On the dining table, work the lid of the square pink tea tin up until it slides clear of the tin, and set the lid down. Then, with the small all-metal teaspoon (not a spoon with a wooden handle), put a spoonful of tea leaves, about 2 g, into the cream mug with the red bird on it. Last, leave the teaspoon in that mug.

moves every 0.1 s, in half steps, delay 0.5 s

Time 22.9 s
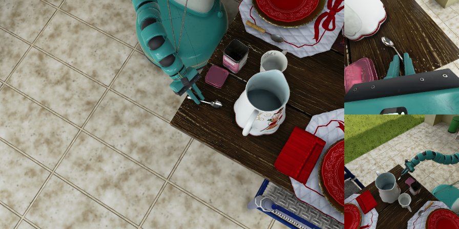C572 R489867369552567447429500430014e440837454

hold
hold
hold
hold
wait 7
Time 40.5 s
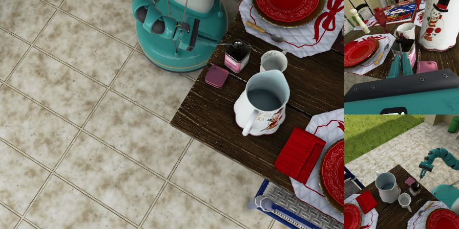C572 R505836415592534482480500402007e446837477

R503490488499484529500
R505490491498488532500e482416449
R508494494498494538500
R512494501497498544500
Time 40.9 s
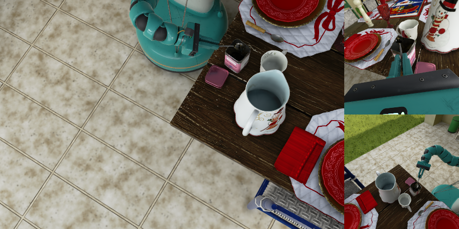C572 R506835411591542495495499400007e440830464

R517494503495500545500
R519498502494500543500
R520504504496500542500
R521506501495500540500
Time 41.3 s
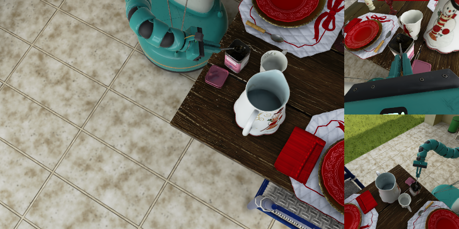C572 R507834408578563507509501400007e434811448

R521506503492498539500e571426495
R521508503490496540500e588438507
R525508506487490542500
R524504504480484545500e616452529
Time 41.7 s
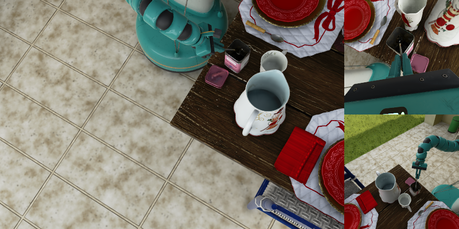C572 R511834408554584506509501400007e442792443

R525500506477478544500
R525510510478476542500e615478549
R520506508477476540500e605490556
R513508509474472539500e587504560
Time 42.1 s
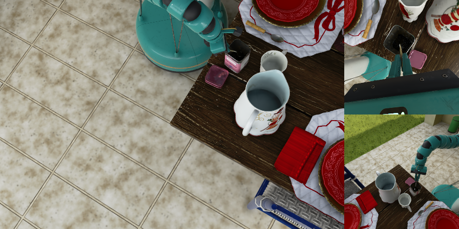C572 R515836408531595503511499401007e454781442

R504504505469464537500
R500506504466458536500e532528558
R495508504468458535500
R499522507478470524500
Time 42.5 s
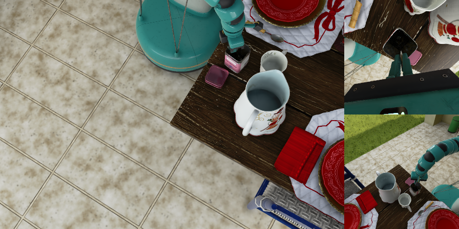C572 R521838409498599489529490405007e482771453

R497528504490486511500
R499524503505506493500
R503510501516524479500
R501500497522534472500
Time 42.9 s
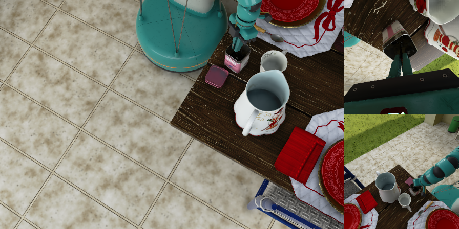C572 R522838409480592467552482417007e490772462

R499502498524536471500
R497504499526536472500
R500506500526534470500
R501506502523528474500
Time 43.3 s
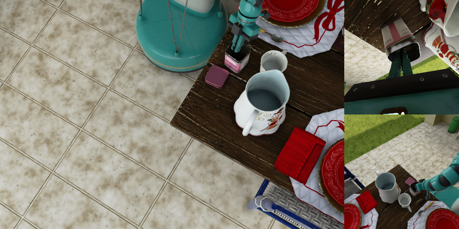C572 R522844410477589460561481423007e491777464

R498508501519520475500
R500508500516516477500
R500510500514516478500
R499510503515516480500e435454458
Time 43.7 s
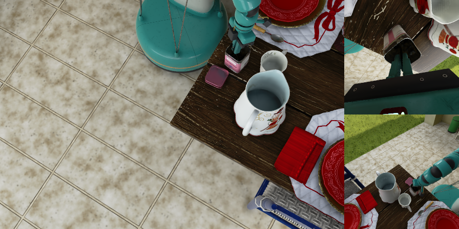C572 R522843409487597479538485409008e488781458

R501510502513514481500
R493498503511512481500
R497482504506506486500e458480482
R502476504502502490500e471468490
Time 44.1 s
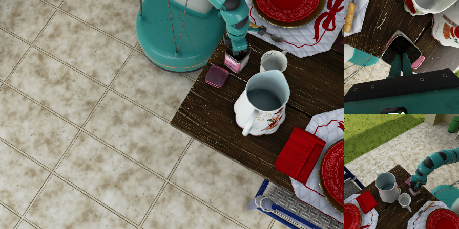C572 R522845409505600495518494402008e480787450

R496472502500500491500e467472491
R491474500501500484500
R485474501502500477500e433512490
R479484501503500470500
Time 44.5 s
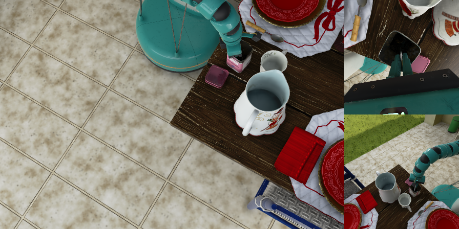C572 R523846409516599501509500400007e472783445

R479486501504500462500
R479492503505500460500
R479492503505502460500
R484494503503502461500
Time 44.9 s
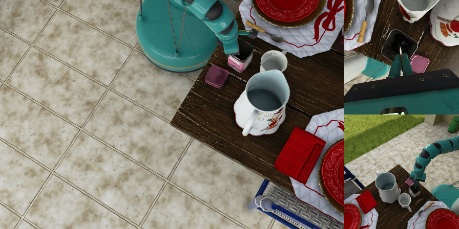C572 R522841409526596502509500400007e460780443

R484496503502504459500
R487500504503504461500
R487502506503506461500e488588535
R491504509502508462500e498586543
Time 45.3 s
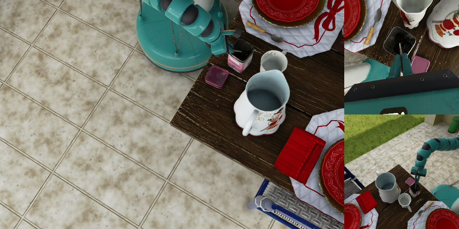C572 R517838409550586504508500400007e446796445

R494508512502510462500e504584549
R495506513501512464500
R493506517498516468500
R490498520496522473500
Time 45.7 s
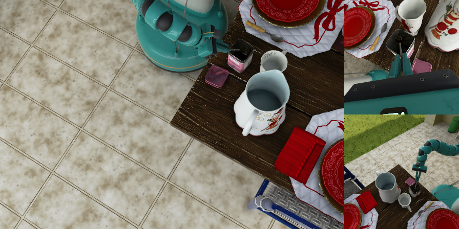C572 R514837409573568504505500400007e440813452

R486490527497528479500e539552586
R488492521498524487500
R497498512500512496500
hold
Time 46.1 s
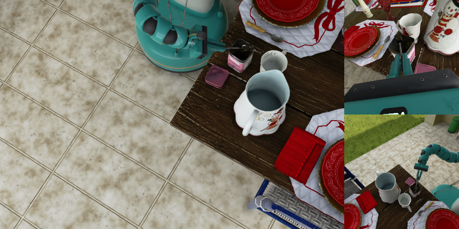C572 R512837410587549499498500400007e441826461

hold
R501502502
R501500502
hold
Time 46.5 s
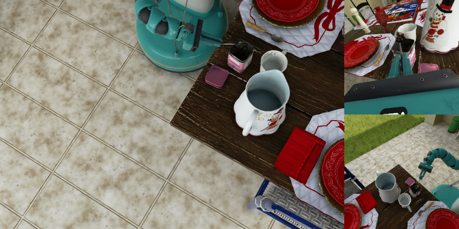C572 R508836415592534481480500402007e448836478

R504496500
R511488495499498498500
R521480488499496498500
R528480480499494498500e489494463
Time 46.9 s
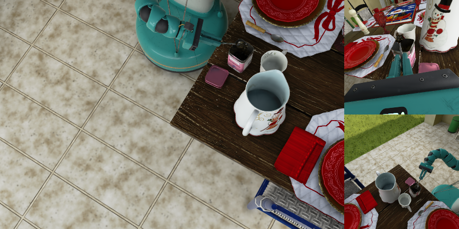C572 R508836415592534481479500402007e448836478

R536486474498492496500
R544492468499490494500
R550496465499488494500
R549504468499488494500e472492432
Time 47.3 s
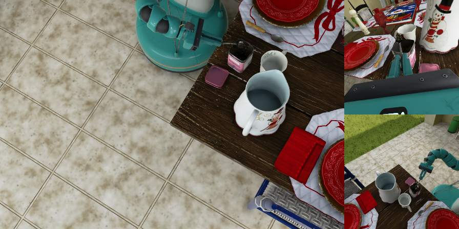C572 R510835414592533482481500402007e448834475

R546506467497490495500e478494431
R547508464497490495500e483482428
R545510465499490494500e489470430
R538510468500492496500e496460436
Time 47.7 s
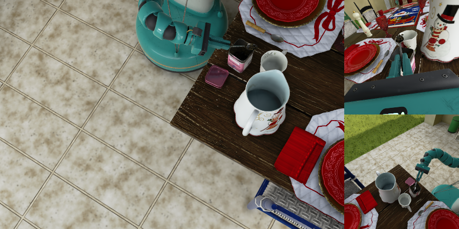C572 R518832409594531487486500401007e445833467

R530508475499494498500
R524506482499496498500
R516500488
hold
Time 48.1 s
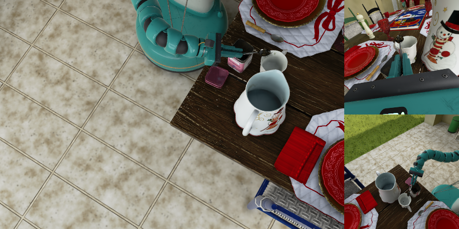C572 R529833401596527496496500400007e440829451

R501496497
hold
hold
hold
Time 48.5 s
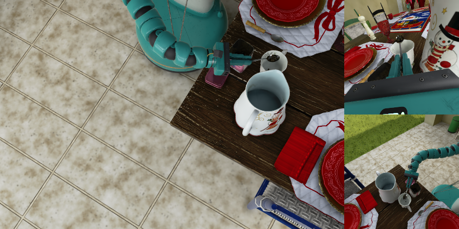C572 R536836396597524502502500400007e440820439

hold
R497496495469492510500
R496492487442486521500
R498486486431482527500
